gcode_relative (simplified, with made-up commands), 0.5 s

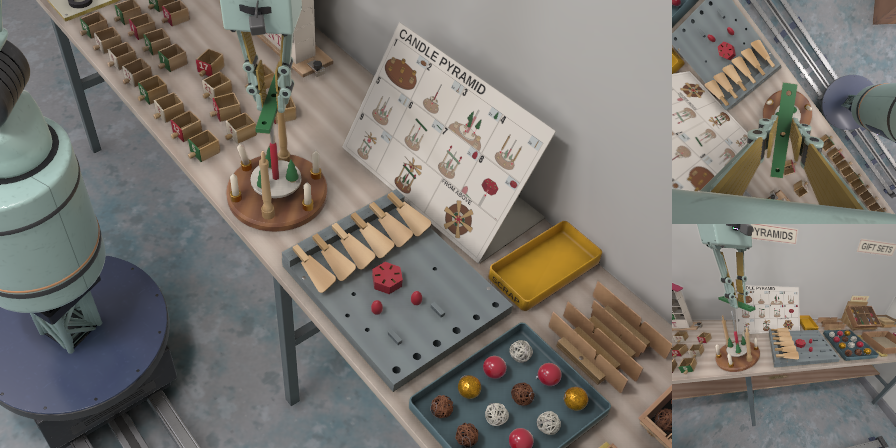R 276 -501 266, -1 -3 -100, -41 91 -2, 25. Base. Camera -647 -1267 1281, 54 37 -75, 56 -83 -1

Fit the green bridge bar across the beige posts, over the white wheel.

G91 G1 X2.6 Y11.8 Z-18.5 A0.0 B0.0 C0.0 S0.0
